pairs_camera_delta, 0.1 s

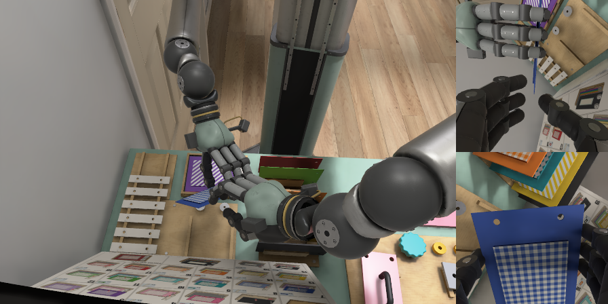R -6 75 716, 26 96 10, 53 -6 -85, 105, tips 0 -62 145, 23 61 147, 0 61 147, -23 61 147. L 1 91 582, -59 2 80, 22 97 14, 14, tips 0 17 145, 23 -15 147, 0 -15 146, -23 -15 146. Base. Camera 783, -2 -58 -82

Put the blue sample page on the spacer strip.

R: position x=-2 y=-13 z=+29 rotation rx=+10.8 ry=+4.7 rz=+7.4 grip=-15 thumb thumb_x=+0 thumb_y=+8 thumb_z=+1 index index_x=+0 index_y=-3 index_z=+1 middle middle_x=+0 middle_y=-3 middle_z=+1 ring ring_x=+0 ring_y=-3 ring_z=+1 | L: position x=+14 y=-1 z=+6 rotation rx=-2.1 ry=+3.2 rz=+0.9 grip=+1 thumb thumb_x=+0 thumb_y=+0 thumb_z=+0 index index_x=+0 index_y=+0 index_z=+0 middle middle_x=+0 middle_y=+0 middle_z=+0 ring ring_x=+0 ring_y=+0 ring_z=+0 | base forward=+0 left=+0 turn_left=+0.0
